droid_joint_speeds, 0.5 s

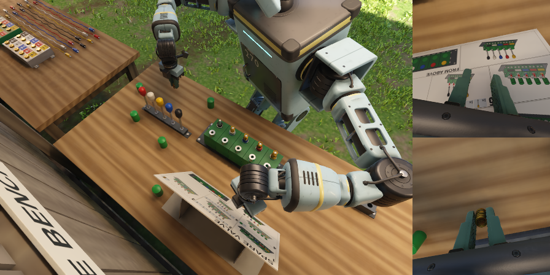R joints 107 59 -105 123 82 -77 41, 385 -261 103, 0 1 -100, -42 91 1, 17. L joints 107 73 -91 109 89 -88 36, 431 403 170, 0 -1 -100, 0 100 -1, 32. Torso joints 473. Base. Camera 611 526 904, -23 -47 -85, -88 48 -3

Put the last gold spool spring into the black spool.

[0.02, -0.62, 0.14, 0.08, 0.08, -0.12, 0.69, 1.00, -0.01, 0.00, -0.01, 0.00, 0.00, 0.01, 0.00, 0.71, 0.002, 0.000, 0.000, 0.000]
